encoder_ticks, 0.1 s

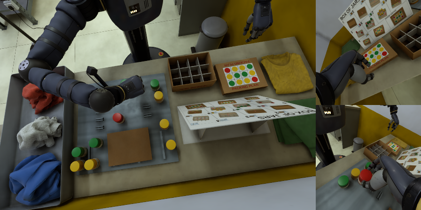R joints 86 55 -79 96 130 -87 -45, 434 -197 154, -34 0 -94, -7 100 3, 23, tips 15 19 124, 15 71 125, 6 43 64, -10 41 57, -22 41 52. L joints 76 88 -67 116 87 -62 11, 473 377 153, 0 0 -100, -94 33 0, 13, tips 15 -27 124, 15 -66 125, 7 -44 74, -10 -40 66, -22 -39 59. Torso joints 580. Base. Camera 729 -193 733, -27 8 -96, 47 88 -6
3021,2673,1153,3137,3525,1055,1531,23,15,19,124,15,71,125,6,43,64,-10,41,57,-22,41,52,2918,3050,1285,3372,3042,1339,2168,13,15,-27,124,15,-66,125,7,-44,74,-10,-40,66,-22,-39,59,580,0,0,2048

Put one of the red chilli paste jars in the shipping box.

3041,2600,1141,3162,3528,1082,1571,8,15,32,122,17,57,122,6,44,63,-11,42,57,-21,42,51,2919,3050,1286,3372,3043,1338,2168,13,15,-27,124,15,-66,125,7,-44,74,-10,-41,65,-22,-39,59,579,0,0,2048
